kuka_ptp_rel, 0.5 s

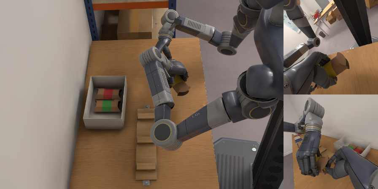R joints 57 30 -53 95 89 -93 -9, 401 -107 891, -45 63 -63, 75 66 12, 3, tips 15 34 124, 16 60 125, 6 44 74, -10 40 66, -22 39 59. L joints 15 66 -74 87 99 -87 -74, 355 -52 875, 6 -8 -99, 78 62 0, 39, tips 16 -20 124, 21 -77 125, 4 -71 124, -13 -77 121, -27 -82 109. Torso joints 514. Base. Camera 249 951 1993, 16 -63 -76, -98 -19 -5

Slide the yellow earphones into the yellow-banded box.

R: PTP_REL {A1 0.77, A2 -3.29, A3 -0.80, A4 1.50, A5 -0.66, A6 -0.01, A7 0.79}
R: GRIP(3.8)
L: PTP_REL {A1 -1.55, A2 0.69, A3 0.16, A4 -2.47, A5 1.35, A6 -1.72, A7 0.72}
L: GRIP(23.9)
L: SET_thumb({thumb_x -1.1, thumb_y 0.3, thumb_z 0.0})
L: SET_middle({middle_x 0.5, middle_y 0.7, middle_z -1.1})
L: SET_ring({ring_x 0.9, ring_y -0.6, ring_z 0.2})
L: SET_little({little_x 0.7, little_y 1.2, little_z 0.1})
